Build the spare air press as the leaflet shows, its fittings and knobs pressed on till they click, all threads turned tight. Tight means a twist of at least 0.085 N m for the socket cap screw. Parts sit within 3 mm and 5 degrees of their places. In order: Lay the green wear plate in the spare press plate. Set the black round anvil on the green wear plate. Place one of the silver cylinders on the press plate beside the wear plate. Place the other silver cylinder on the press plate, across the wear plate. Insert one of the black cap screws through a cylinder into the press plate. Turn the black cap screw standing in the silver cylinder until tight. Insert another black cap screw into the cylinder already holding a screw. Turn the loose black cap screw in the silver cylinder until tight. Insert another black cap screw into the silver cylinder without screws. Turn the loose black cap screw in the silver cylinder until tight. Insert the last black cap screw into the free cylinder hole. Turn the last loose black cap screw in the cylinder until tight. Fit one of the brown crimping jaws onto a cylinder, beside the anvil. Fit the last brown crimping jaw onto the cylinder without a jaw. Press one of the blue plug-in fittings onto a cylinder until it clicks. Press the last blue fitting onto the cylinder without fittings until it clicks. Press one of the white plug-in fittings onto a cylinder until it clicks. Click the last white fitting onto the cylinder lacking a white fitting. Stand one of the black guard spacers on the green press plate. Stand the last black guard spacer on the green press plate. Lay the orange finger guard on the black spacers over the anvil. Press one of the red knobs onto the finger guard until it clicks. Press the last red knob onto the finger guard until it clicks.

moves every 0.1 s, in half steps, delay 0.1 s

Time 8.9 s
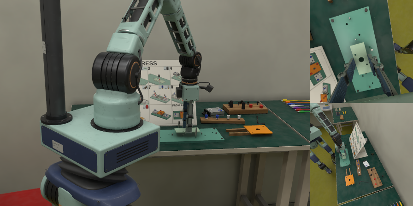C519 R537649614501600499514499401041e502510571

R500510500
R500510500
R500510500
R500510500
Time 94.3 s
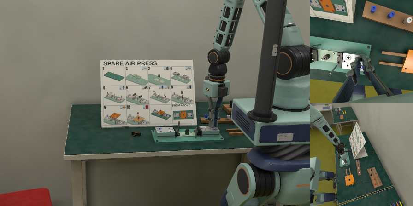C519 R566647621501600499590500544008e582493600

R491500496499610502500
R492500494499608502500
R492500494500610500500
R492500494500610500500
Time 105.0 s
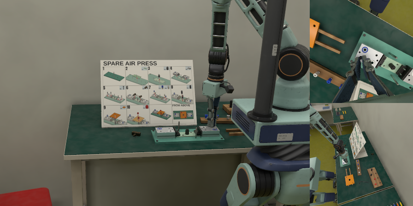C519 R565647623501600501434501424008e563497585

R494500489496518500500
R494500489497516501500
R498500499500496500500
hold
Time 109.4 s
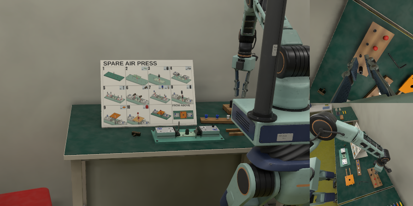C519 R610639701500600501580500440024e599517630

R496538505
R498544504
R499536502
R500520500500500500500
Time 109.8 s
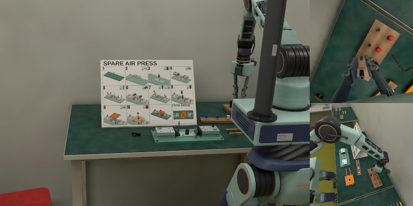C519 R609647702500600500580500440024e599522633

hold
hold
R500500500500500500476
R500500500
hold
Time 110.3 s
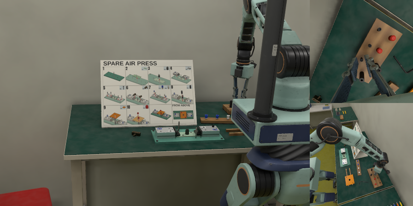C519 R609648702500600500580500440024e599523634

hold
hold
hold
hold
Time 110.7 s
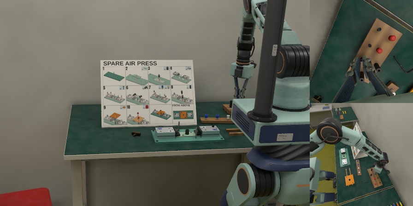C519 R609648702500600500580500440009e599523634

hold
R500478500
R499452497500498500500
R497422492500492500500
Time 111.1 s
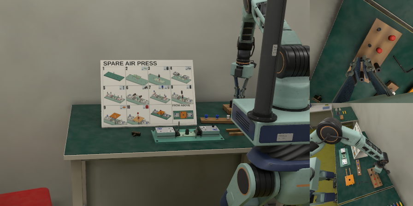C519 R609647702500600500580500440009e599522633

R493410486500480500500
R482436471498454499500
R474474454498432499500
R468496447498420499500
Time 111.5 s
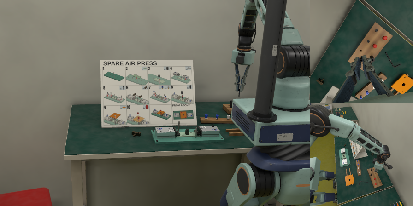C519 R607630699500600501589500455009e600510626

R468500447498418499500
R468500447498418499500
R468500447500420500500
R470500448500422500500
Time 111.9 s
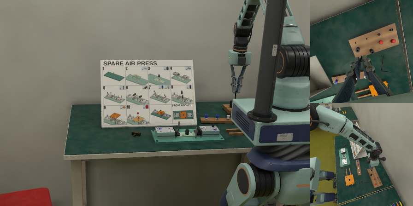C519 R600630687501600500599499516009e602503619

R470500448498420499500
R468500447498420499500
R467500449498422499500
R470500448498420499500
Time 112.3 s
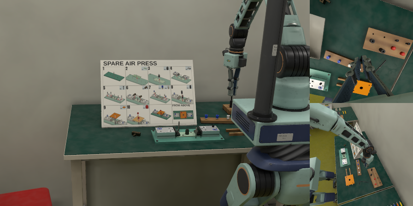C519 R593630675500600501572499570009e604497614

R468502447498418499500
R468502447498420499500
R468500447498420499500
R470500448498420499500
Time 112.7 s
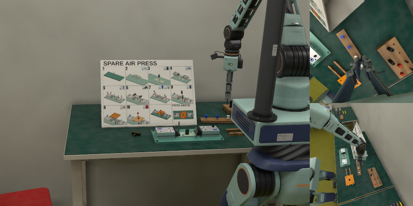C519 R586630664501600500518500598009e606493609

R468500447498420499500
R468500447498420499500
R468500447498420499500
R470502448498420499500
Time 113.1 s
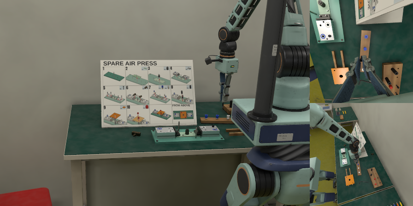C519 R579630652501600500458500591009e607490606

R470500448498420499500
R468500447498420499500e496490485
R468500447498422499500
R468502447498420499500
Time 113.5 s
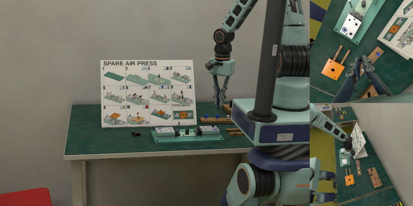C519 R573630640502600500413501550009e607488602

R467502449497420501500
R468500447497420501500
R468500447498420499500
R467500449498422499500
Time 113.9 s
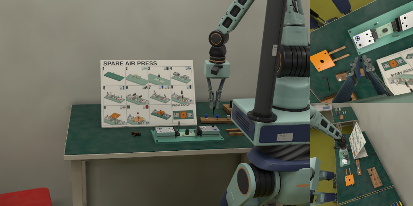C519 R565630629501600500400501490009e607488601

R470502448498422499500
R471502451498424499500
R472504453498432499500
R480518470497452501500
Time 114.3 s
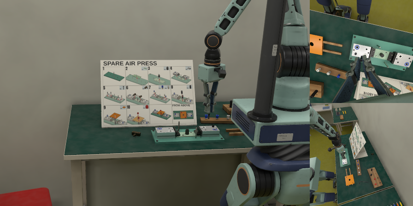C519 R559630617502600501423502436009e605488601

R491530485497476501500
R498522495
R499508497500498500500
hold
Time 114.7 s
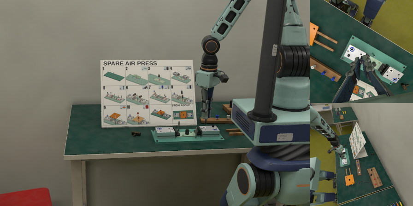C519 R556634613501600500440501420009e603491605

hold
hold
R502502501502500501500
R502504501
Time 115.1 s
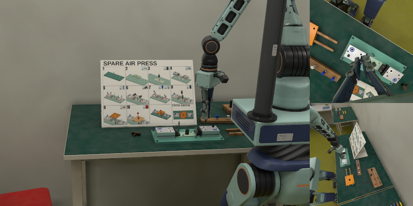C519 R556635613501600500441501420009e602491605

R502508501503500499500
R500510500
R500510500
R500510500
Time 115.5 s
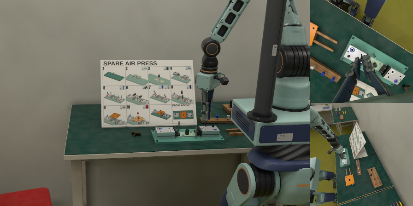C519 R556636613502600501441502420009e601491605

R500510500
R499510502
R499510502
R500510500
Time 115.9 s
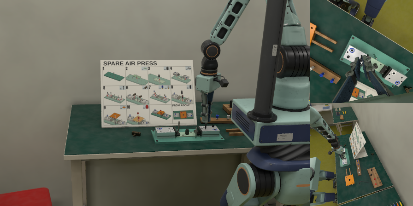C519 R556639613502600501441502419009e599492606

R500508500
R500508500
R500510500
R500510500
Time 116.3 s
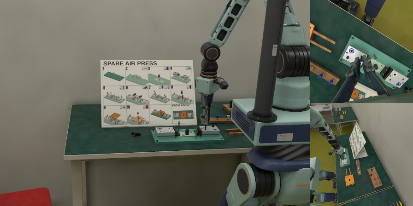C519 R556641613502600501441502419009e598493607

R500510500
R500510500
R500510500
R500510500
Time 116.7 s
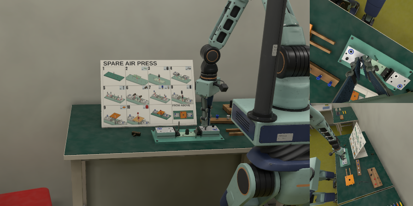C519 R557643613502600501441502420009e595495609

R500510500
R500508500
R500508500
R500510500
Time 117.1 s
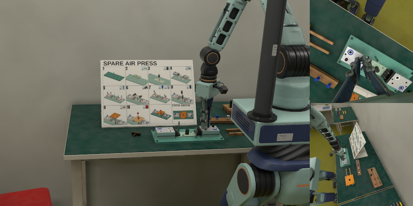C519 R557645613502600501441502420009e594496610

R500510500
R500510500
R500500500
hold
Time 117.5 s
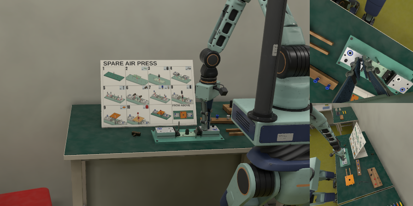C519 R557646613502600501441502420009e593497610

hold
hold
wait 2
R500502500501548503500
R500502500503598503500
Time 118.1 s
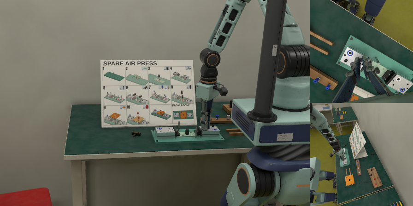C519 R557646613502600501441502420009e593497610

R500502500503616503500
R498502499501618503500
R498502499501616503500
R498502499501614503500
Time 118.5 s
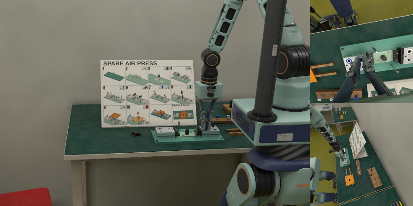C519 R557647613502600502401502487009e587494605

R498502499503616503500
R498502499503616503500
R498502499501618503500
R498502499500618504500
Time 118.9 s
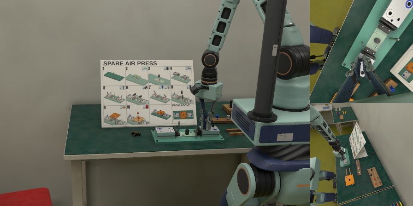C519 R557647613502600502426500567009e581493599

R496502498502616505500
R496502498503616503500
R496502498501616503500
R497502497501616503500e473502476
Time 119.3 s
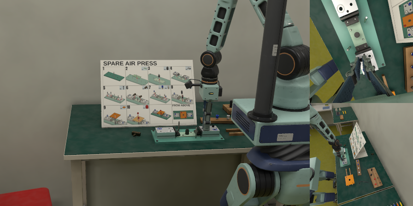C519 R557647613501600502505498600009e577493594

R497502497501616503500
R497502497501616503500
R497502497501614503500
R497502497501616503500
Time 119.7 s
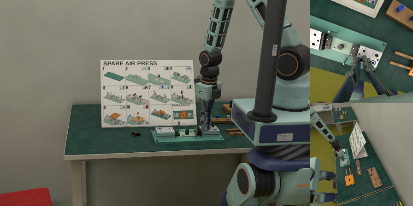C519 R557647613502600502580498560009e572493589

R495504496501616503500
R495504496500616504500
R495504496500614504500
R495504496501616503500e470510470
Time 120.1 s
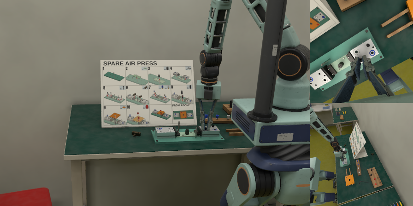C519 R557647613502600502597499476009e567493585

R496504494499616502500
R494504493501616503500
R494504493501616503500
R494504493498616504500
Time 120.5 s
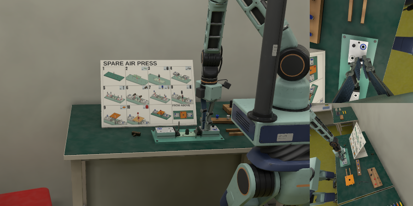C519 R557647613502600502543501410009e561495578

R494504493498616504500
R494504493498616504500e466520463
R494504493499614502500e466522463
R494504493499606502500e471518470
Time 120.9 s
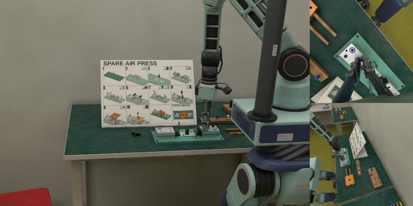C519 R557647614502600502458502409009e554499571

R492504492499566502500e482512481
Re492504492
hold
R492504492499500502500
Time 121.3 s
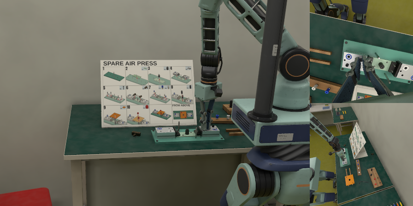C519 R557647614502600502418503442008e550502566

hold
hold
R500500500500500500500
hold
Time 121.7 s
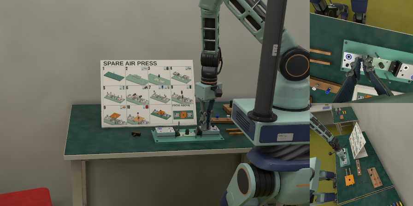C519 R558647614502600503418503443008e550502566

hold
R498500499
R498500499500500500510
R498500499500500500508
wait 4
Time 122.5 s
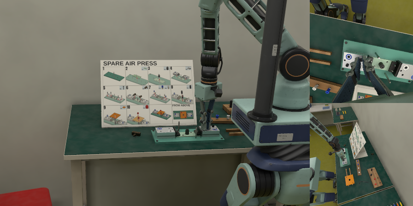C519 R558647614502600503418503443008e550501566

hold
hold
R502500501500496500500
R501498498497460501500
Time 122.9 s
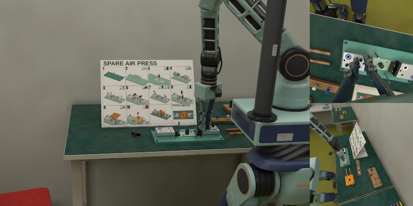C519 R557647614502600503418503443017e550501566

R497494497496418500500
R499496497498394499500
R500498500500386500500
R502500501499384497500
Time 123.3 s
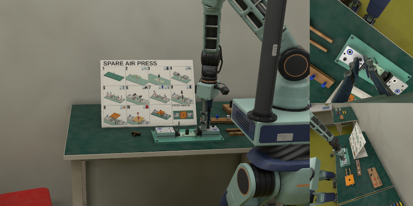C519 R557646613501600502457502410017e555498571

R502500501499384497500
R500500500500384500500
R500500500500386500500
R500500500498386499500
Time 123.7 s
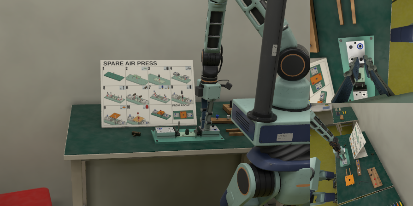C519 R557646613501600502553501415017e564494580

R500500500499386497500
R500500500501388498500
R501500498500386500500
R500500500498386499500
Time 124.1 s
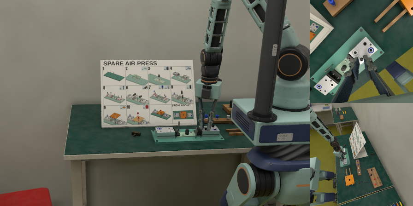C519 R557646613501600502599499486017e569493586

R500500500499386497500
R500500500501386498500
R502500501500386500500
R502500501498386499500
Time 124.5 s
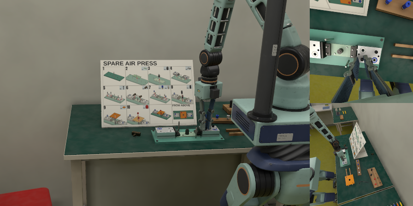C519 R557646613501600501581499559017e573492590

R500500500499384497500
R500500500501386498500
R500500500500384500500
R500500500498384499500
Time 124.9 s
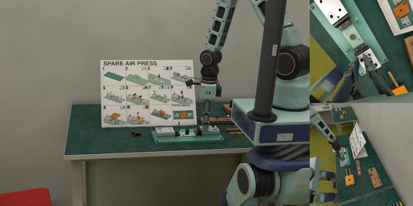C519 R557646613501600501506499600017e578492595

R500502500499386497500e518502519
R500502500500388500500
R501500498500384500500
R502500501500384500500
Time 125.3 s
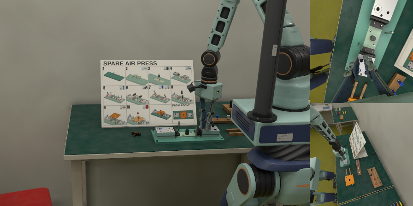C519 R557646613500600500420500560017e584493601

R500502500500384500500
R500502500501388498500
R500500500500388500500
R500500500500384500500
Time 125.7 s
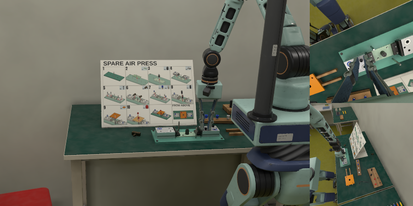C519 R557646612500600500403500476017e591495607

R501500503500386500484e528512527
R500502500500422500500
R500502500500466500500
hold
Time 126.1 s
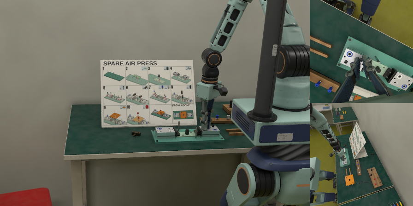C519 R557646613500600500438500421010e595497611

hold
hold
R498500499500502500500
R498500499500536500500
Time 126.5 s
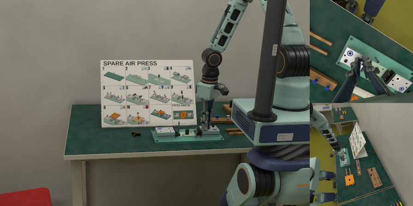C519 R557646613500600500441500419009e595497611

R499500497500584500500
R499500497499608502500
R499500497499616502500
R499500497500618500500
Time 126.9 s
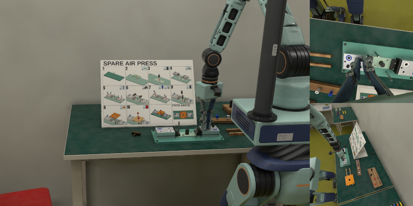C519 R557646613500600500409500458009e591495608

R499500497500616500500
R499500497500616500500
R499500497499618502500
R499498497499616502500
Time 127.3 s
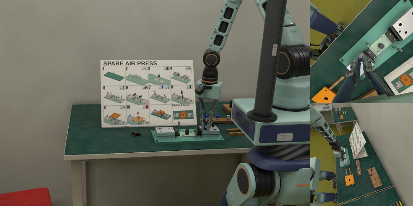C519 R557647613500600500416500554009e583493601

R499498497500616500500
R499498497500616500500
R499498497499616502500
R499498497499618502500
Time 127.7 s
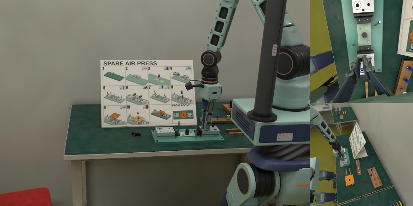C519 R557647613501600500476500597009e579493597

R499498497500618500500
R497498497500618500500
R497498497499618502500e473500471
R499498497501616503500
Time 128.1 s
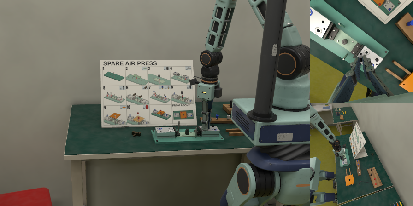C519 R557647613501600501560499580009e575493592

R497498497502618501500
R497498497500618500500
R497498497499618502500
R497498497499616502500
